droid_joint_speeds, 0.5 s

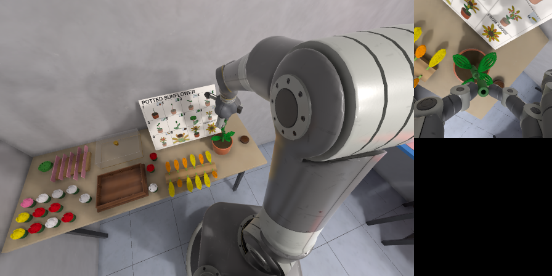R joints -46 9 -30 118 -13 48 31, 535 131 244, 23 -2 -97, 87 -45 21, 13, tips 0 -19 175, 30 102 174, 0 17 177, -30 94 176. Torso joints 701. Base. Camera 13 165 811, 58 6 -81, 10 -99 0

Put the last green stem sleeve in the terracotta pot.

[-0.03, 0.16, -0.05, 0.09, 0.23, -0.26, -0.04, 1.00, 0.000, 0.000, 0.000, 0.000, 0.000, 0.000, 0.000, 0.000, 0.000, 0.000, 0.000, 0.000, 0.001, 0.000, 0.000, 0.000]
